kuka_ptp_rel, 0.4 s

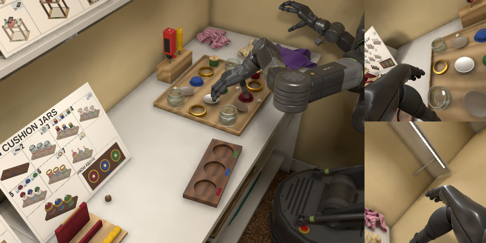R joints -19 10 16 141 3 -18 2, 411 -321 182, 89 -22 -41, 44 9 90, 96, tips 15 -12 123, 21 106 124, 4 106 125, -13 107 122, -28 104 102. L joints 103 62 -105 127 -128 82 -87, 448 272 124, 0 -1 -100, -91 -41 0, 96, tips 15 12 123, 21 -106 124, 4 -106 125, -13 -107 122, -28 -104 102. Torso joints 263. Base. Camera 43 1491 1025, 34 -70 -63, -90 -44 0

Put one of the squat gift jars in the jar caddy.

L: PTP_REL {A1 -1.39, A2 0.97, A3 -0.77, A4 -0.19, A5 -1.89, A6 -1.45, A7 -0.04}
